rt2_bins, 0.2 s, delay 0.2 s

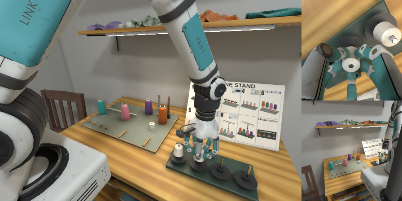R 431 -274 97, -2 0 -100, 100 0 -2, 27, tips 0 -22 147, 20 -6 147, 12 17 147, -13 18 146, -22 -7 147. Base. Camera 11 -301 490, 80 43 -42, 46 -89 -3

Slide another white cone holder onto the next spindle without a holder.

0 128 128 127 128 128 128 234 128 128 128 128 128 128 128 128 128 128 128 128 128 128 128 128 128 128
